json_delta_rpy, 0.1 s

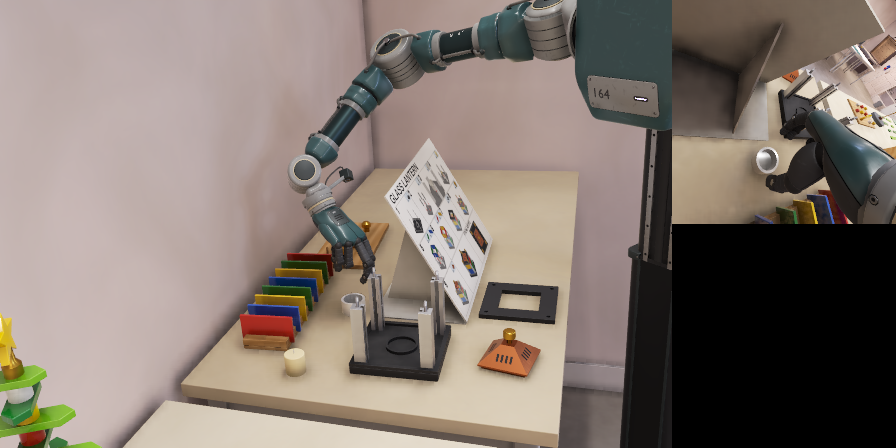R 417 -375 92, 0 0 -100, -21 98 0, 66, tips 15 6 125, 24 87 125, 7 87 125, -10 40 66, -22 39 60. Base. Camera 1085 770 714, -45 -81 -36, -85 52 -9

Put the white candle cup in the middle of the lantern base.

{"arm": {"position": {"x": 0.3, "y": 0.5, "z": -0.3}, "rotation": {"roll": 0.3, "pitch": 0.1, "yaw": 0.0}}}
